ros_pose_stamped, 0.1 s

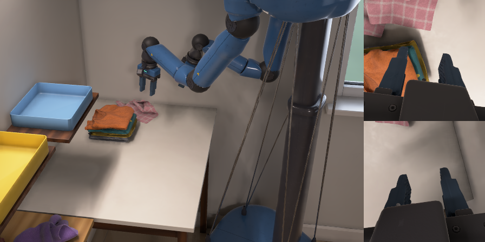R 468 -94 194, 37 -2 -93, 18 -98 9, 44. L 592 20 170, 11 0 -99, -99 9 -11, 46. Base. Camera -522 1747 1232, 41 -76 -51, -88 -48 0
right_pose: {position: {x: 0.4680, y: -0.0942, z: 0.1939}, orientation: {x: 0.977, y: 0.099, z: 0.186, w: 0.028}}
right_gripper: {position: 0.0436}
left_pose: {position: {x: 0.5919, y: 0.0198, z: 0.1696}, orientation: {x: -0.675, y: 0.736, z: -0.036, w: 0.040}}
left_gripper: {position: 0.0456}
base: {forward: 0.0000, left: 0.0000, turn_left: 0.000}

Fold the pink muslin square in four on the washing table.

right_pose: {position: {x: 0.4683, y: -0.0941, z: 0.1863}, orientation: {x: 0.977, y: 0.099, z: 0.187, w: 0.028}}
left_pose: {position: {x: 0.5921, y: 0.0198, z: 0.1621}, orientation: {x: -0.675, y: 0.736, z: -0.036, w: 0.041}}
base: {forward: 0.0000, left: -0.0001, turn_left: 0.000}
